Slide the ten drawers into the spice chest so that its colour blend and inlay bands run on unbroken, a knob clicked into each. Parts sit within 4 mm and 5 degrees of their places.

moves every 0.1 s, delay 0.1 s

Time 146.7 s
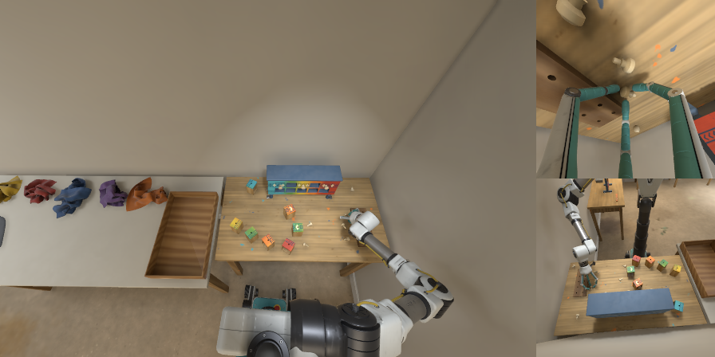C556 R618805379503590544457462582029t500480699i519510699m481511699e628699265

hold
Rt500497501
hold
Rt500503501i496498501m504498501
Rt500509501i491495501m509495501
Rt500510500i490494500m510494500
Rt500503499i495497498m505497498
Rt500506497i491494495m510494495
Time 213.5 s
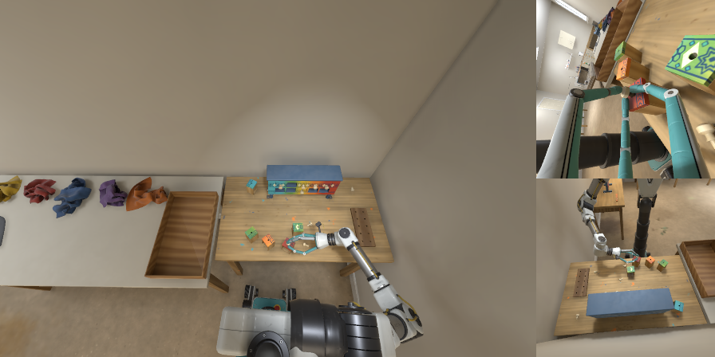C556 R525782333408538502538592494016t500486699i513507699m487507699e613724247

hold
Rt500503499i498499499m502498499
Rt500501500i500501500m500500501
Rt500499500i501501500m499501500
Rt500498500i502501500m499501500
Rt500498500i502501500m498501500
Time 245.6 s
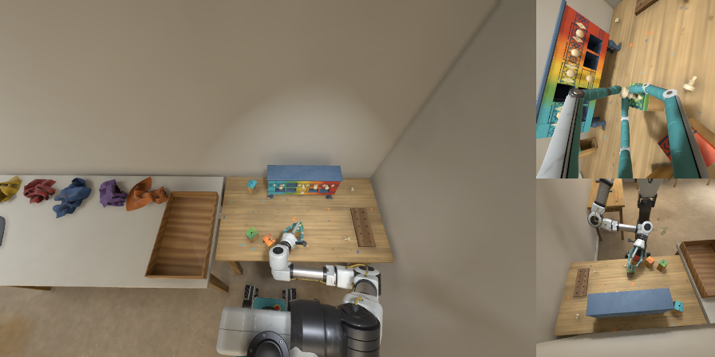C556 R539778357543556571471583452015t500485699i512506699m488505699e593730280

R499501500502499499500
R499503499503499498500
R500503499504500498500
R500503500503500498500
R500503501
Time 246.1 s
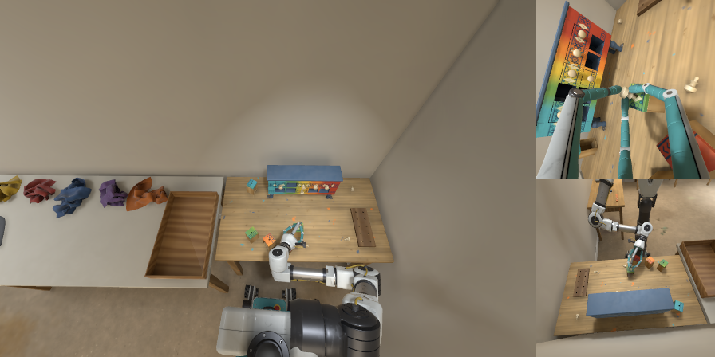C556 R540779357544552573473585455015t500485699i512506699m488505699e593730280

R500503501
R500502501
R500502501
R500501502
R500501501502500499500
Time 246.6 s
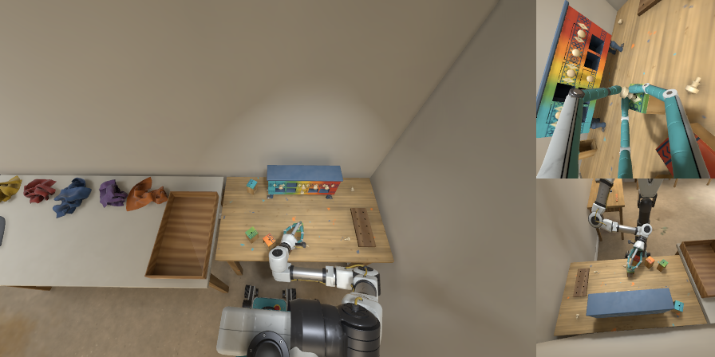C556 R540781358544551573474586456015t500485699i512506699m488505699e593731280

R499501499505500497500t500510497i496494498
R498502497508500495500
R497503495510500494500
R496503495511500493500
R496504495511500493500
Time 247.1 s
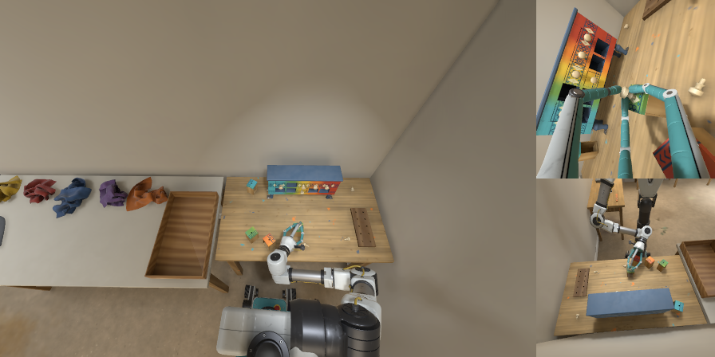C556 R540781358547542578479591464015t500485699i512506699m488505699e591732280

R497504496510500494500e491509493
R498504497e494509489
R499503498e498506490
Re500502494
hold
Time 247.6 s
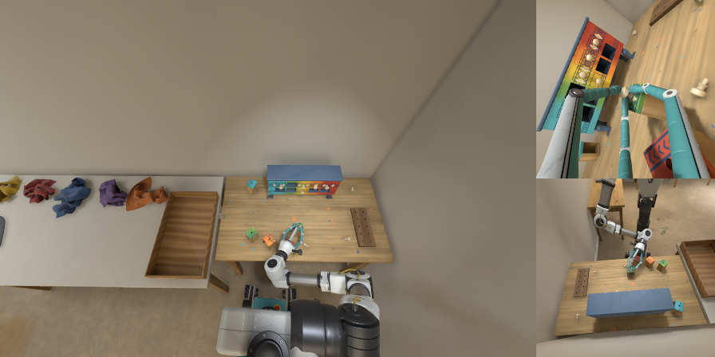C556 R540782357549531581485595474015t500485699i512506699m488505699e587735277

hold
hold
Rt500505498i498497499m502497499
Rt500501500i500500501m500500501
Rt500499500i501500500m499500500
Rt500498500i502501500m498501500
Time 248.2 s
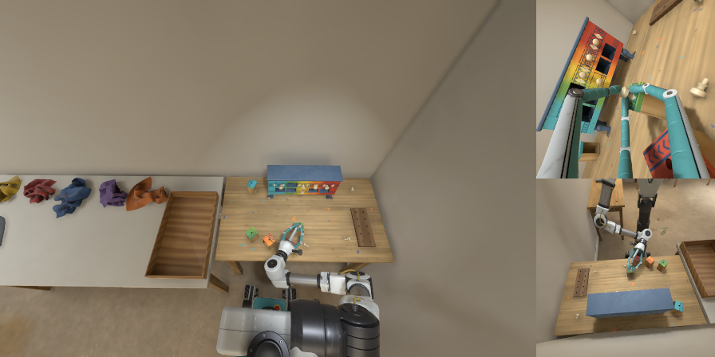C556 R540782357549531581485595474016t500484699i512507700m487506700e587736276

Ri502501499m498501499
Rt500498500i503501500m497501500
Rt500494500i507504500m494504500
Rm494504500
Rt500496500i505504500m495504500
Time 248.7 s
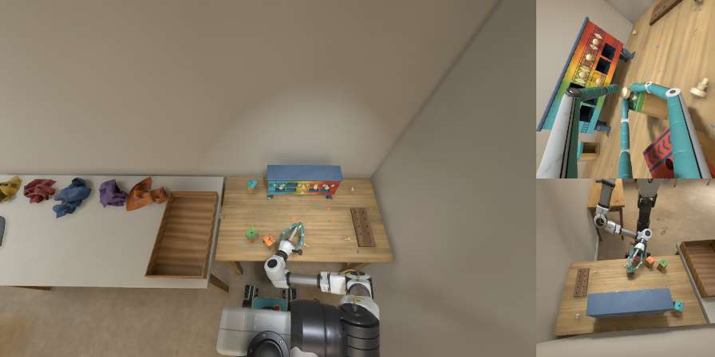C556 R540782357549531581485595474027t500479699i518509699m483508699e587736276

Ri503504501m497504501
Ri503504501m497504501
Ri503505501m497505501
R499499499m497505501
R499498499i503505501m497505501
R499498499i502505501m497505501
R499498499m498505501
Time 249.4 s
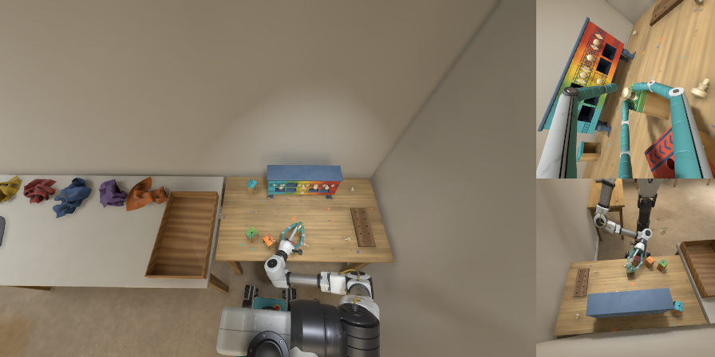C556 R540782357549530581485595474035t500476699i521511699m479511699e587736277

Ri502504501
R498498497e501503494
R496498494499500500500i501503501e500505490
R494497491498500500500m499503501e499506487
R494494490494499500500e502503490
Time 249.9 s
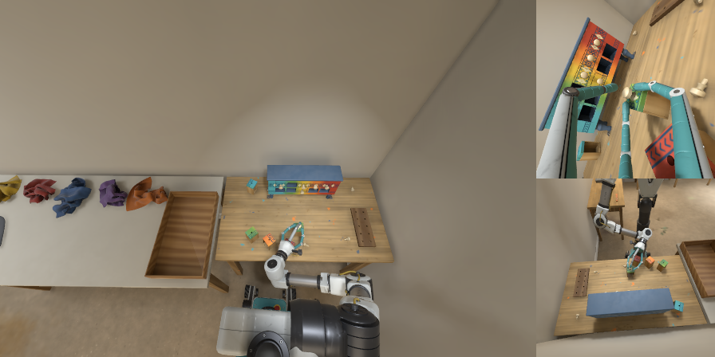C556 R539781356549531581484595473038t500476699i522514700m478514700e587736275

R494491491489497499500m500501500
R496487494481495500500i499498499m501499499
R499484499474493500500i499497499m501497499
R501483503469491501500
R503483506466489501500m501498500
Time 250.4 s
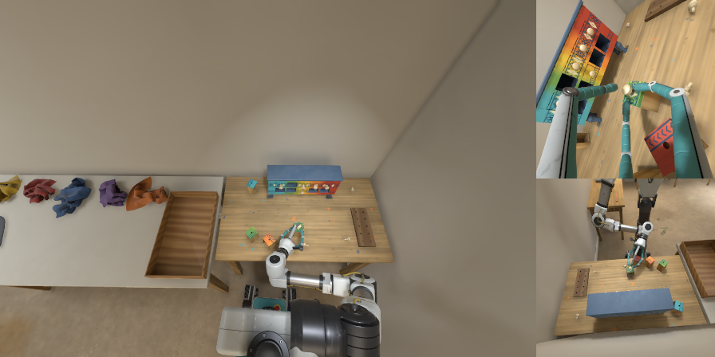C556 R538778353545551574487585450037t500476699i521513699m478513700e590735274

R503484507464486502500
R503485508464484504500e524470527
R504488509465482506500e526466528
R505490509466482507500
R504493508466481509500
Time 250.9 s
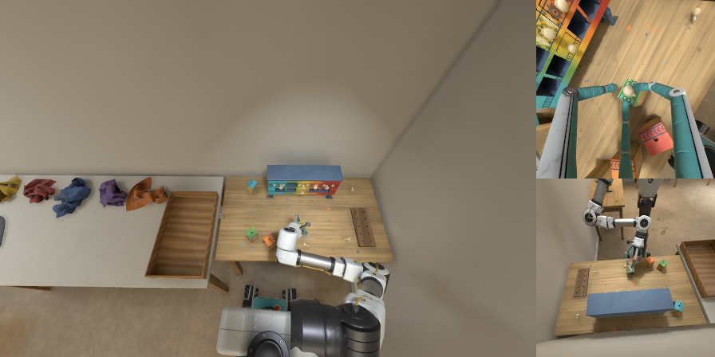C556 R539775355528584546499548412035t500476699i521512699m479512700e599725283

R504494508467480510500
R504496508470480511500
R503497507475483512500
R502498505481486510500
R501498503487491508500
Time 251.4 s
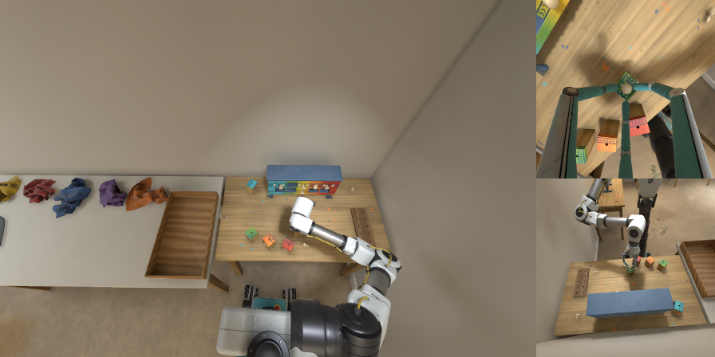C557 R539774356506599509522508403035t500476699i521512699m479512700e605713292

R500499501492494505500
hold
hold
hold
hold
hold
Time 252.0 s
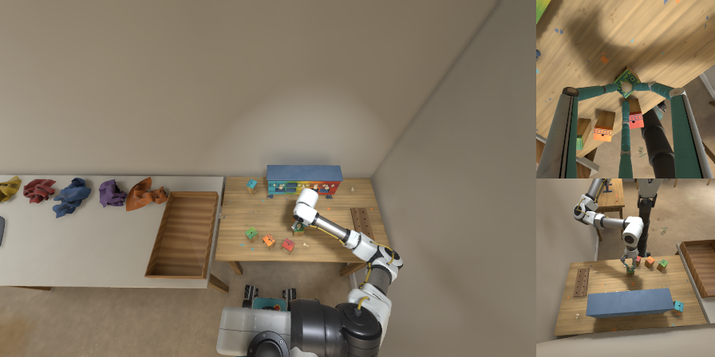C556 R539774357500600500529500404035t500476699i521512699m479512700e605710294

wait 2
Rt500505500i495497500m505497500
R500500499t500511500i491494500m510494500
R500501499t500511500i490494500m510494500
R501502500t500501500i498499500m502499500
Rt500511496i485492494m514492494
R501502500t500502500i498499500m502499500
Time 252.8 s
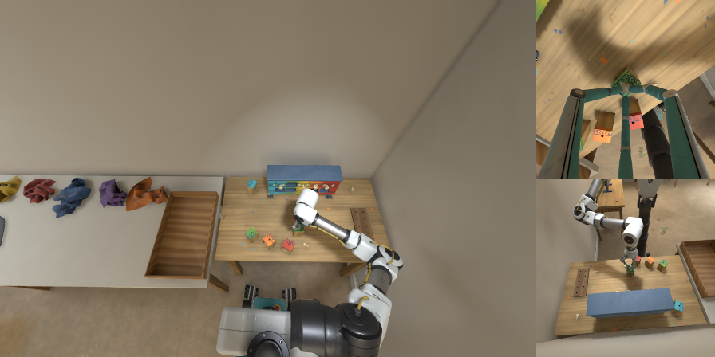C556 R540775357500600500529500404014t500486699i512507699m489507699e605710294

R500502499t500502501i499499501m501499501
R500503499t500503499i495497498m506497498
R500504499t500521491i473485486m527485486
R499506499t500502500i498499500m502499500
R499507499t500504499i494497498m507496498
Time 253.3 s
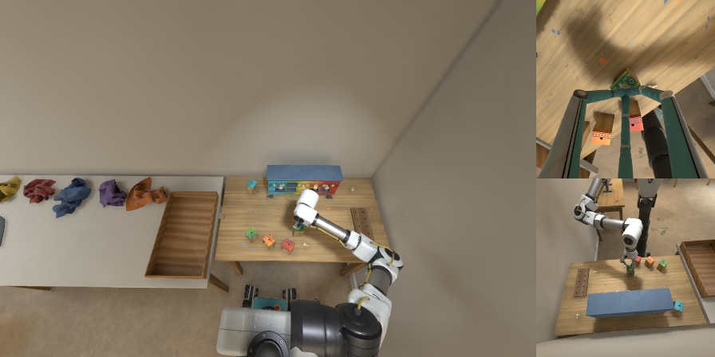C556 R540777357500600500529500404000t500494697i504502697m496502697e606711293

R498508499t500499501i499500500m501499500
R499509499t500498502i502502502m496502502
R499511499i503502502m495503502
R499513499t500499500i502501502m497501502
R499513498t500506497i495497499m506496499
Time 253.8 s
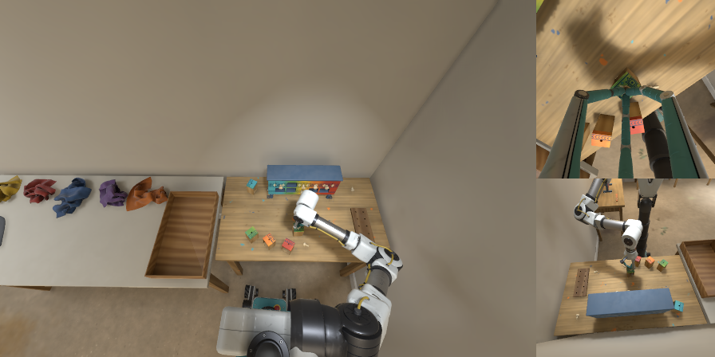C556 R540778358500600501529501404001t500491700i505503697m495504697e606711294

R499513498
Rt500506498i494496499m506496499
Rt500504499i494497499
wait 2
R499502498t500502499i496498500m504497500
R500492498t500494501i504502502m496502502
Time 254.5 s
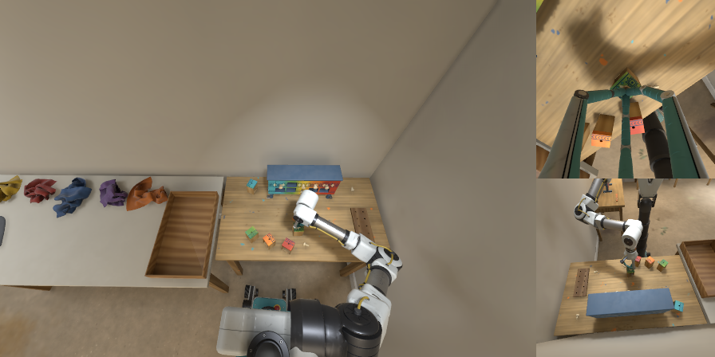C556 R541778359500600501529501404000t500494698i505503697m496503697e605711295

R500490499499500501500t500486501i512507502m487507502
R501491499500500503500t500484501i515509502m484509502
R501494498500500505500
R501497498500500505500
R501499499500500505500
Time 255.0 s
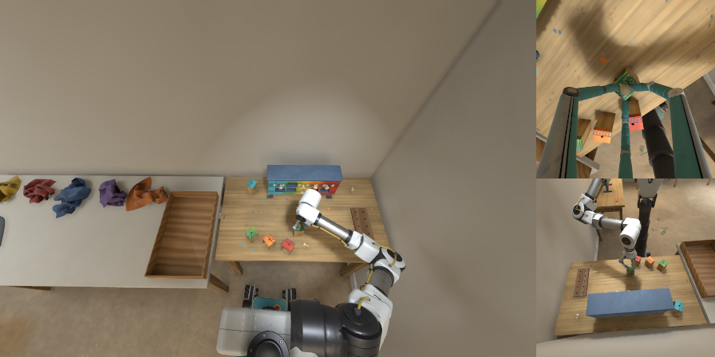C556 R541776357496600500529501404034t500476699i520511699m480511699e607710293

R501499499500500505500
R501500499500500506500
R500501499500500505500
R500506499500500504500
R499509499500500503500
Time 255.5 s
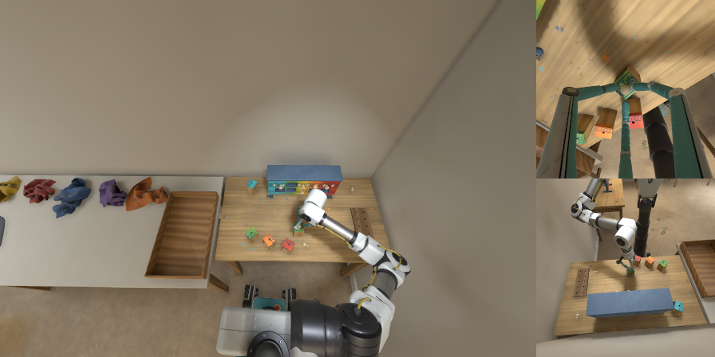C556 R541777357489599500528503404035t500476699i521512699m480512699e610710290

R498511499
R498511499
hold
hold
R499500499
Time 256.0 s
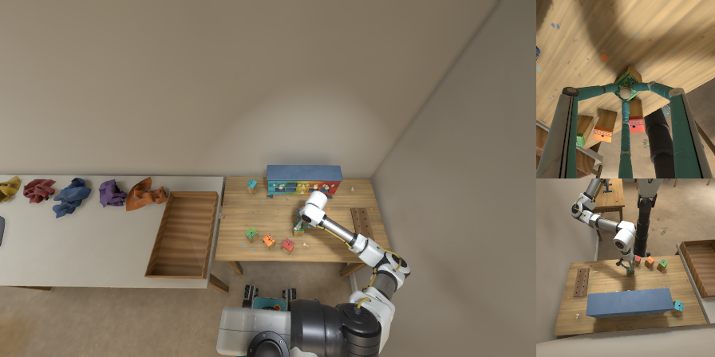C556 R540781357486599499528503404035t500476699i521512699m480512699e610711288

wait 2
Rt500505500i495498500m505497500
Rt500511500i490495500m510495500
Rt500512500i490494500m510494500
Rt500503499i496497499m504498499
Rt500507496i489494495m512493494
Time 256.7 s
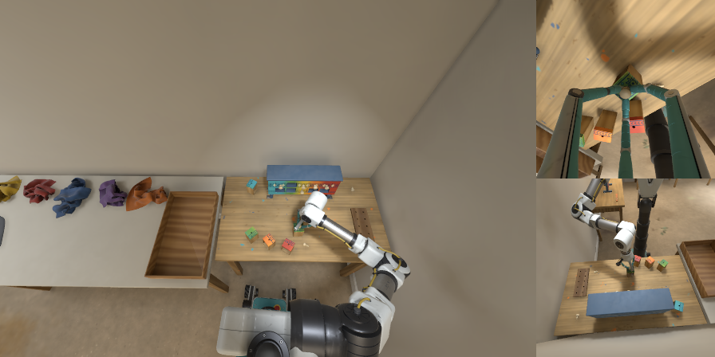C556 R540781357486599500528503404019t500484700i514508700m486508700e610711288

Rt500514494i481489491m520488491
Rt500517494i478488490m522487490
Rt500517494m522487490
Rm522486490
Rt500517494i478488490m523486490
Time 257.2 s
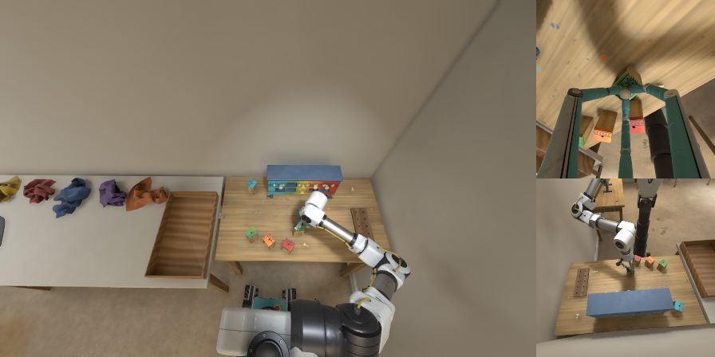C556 R540781357486599499528503404017t500485698i512507699m487508699e610711288

R498497499i477488490m523486489
R498493499t500518494m524485489
R498486499501500499500
R498478499503501498500
R495473499506504496500
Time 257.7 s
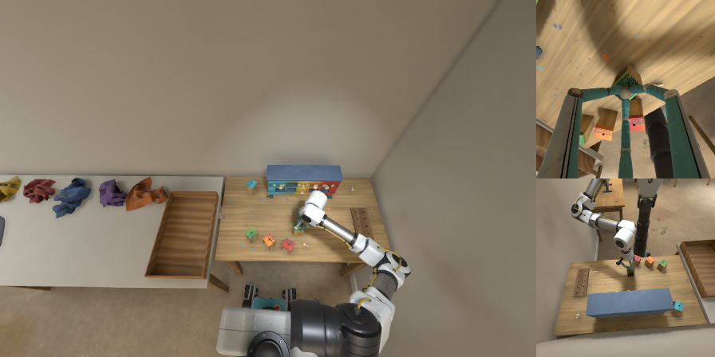C557 R540778357487599500528504404016t500485698i512507699m487508699e610710288

R491471499510507493500e498501500
R486475499515509489500
R481480500521511486500
R479486501524511483500
R478489502526510483500
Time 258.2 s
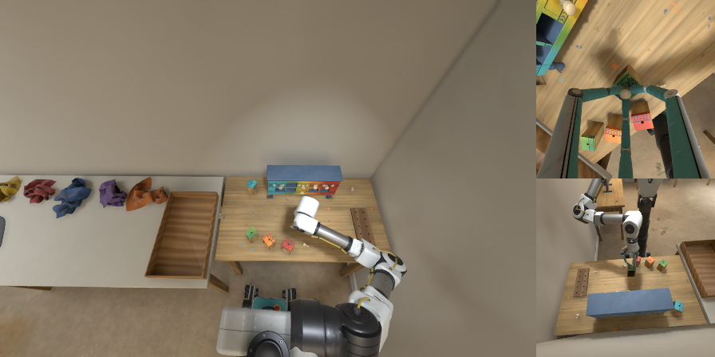C556 R537769359502598521519520404016t500485698i512507699m487508699e608712289

R479492503527508483500
R480494504528506484500
R482496504528503485500
R485497505528500487500
R489498505528497490500
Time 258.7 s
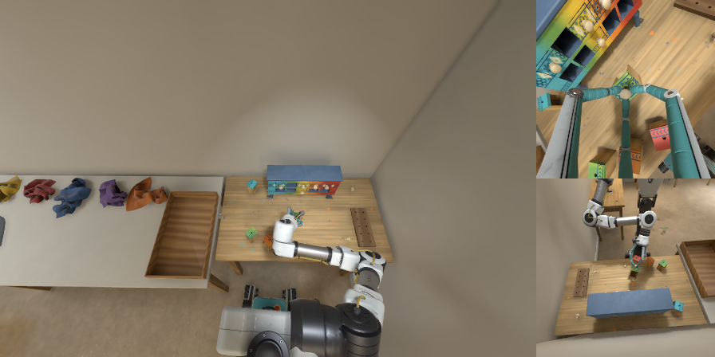C556 R531765363527579555519552417016t500485698i512507699m487508699e596720293

R493499506528494493500
R496500506529492495500
R498501507529490497500
R500502508530488500500
R501503509530487503500
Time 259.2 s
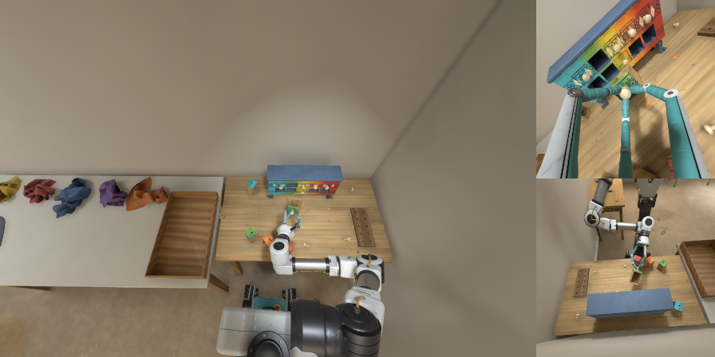C556 R529763368526546585531579447016t500485698i512507699m487508699e596723290

R503504511530487506500
R503505515529487507500t500517494i476487489m524484488
R502505517525488507500
R501504518519491506500
R500501516513494505500
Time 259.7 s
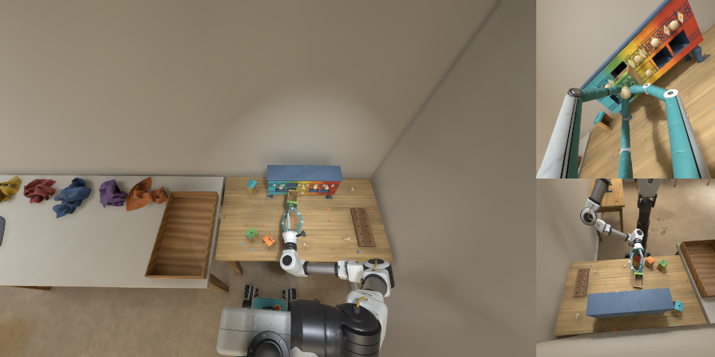C556 R529763375508508599529595490016t500485698i512507699m487507699e602721285

R499500513
R499499509503498501500
hold
hold
hold
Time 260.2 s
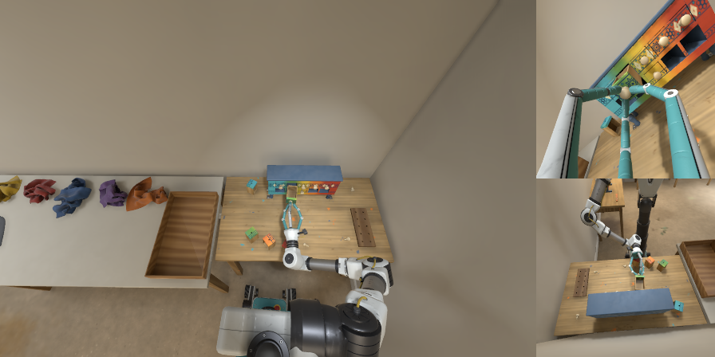C556 R529763380503500600526597500016t500485698i512507698m487507699e601721286

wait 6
R500497501
R500496503499500500500
R500496505
R500497505
R499498505
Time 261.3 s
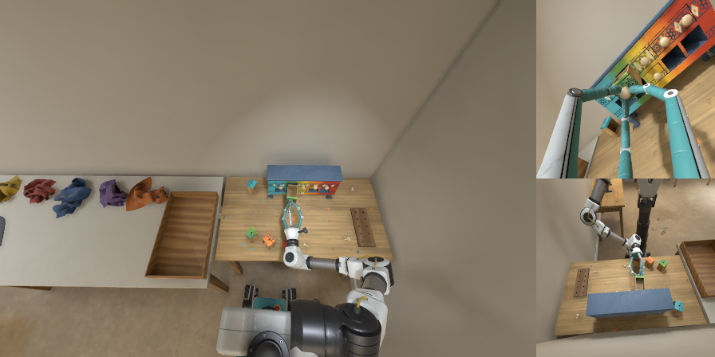C556 R529763381503501600526597498016t500485698i512507698m487507699e602720287

R499499505
R497499505
R496498504
R496498503
R497498502
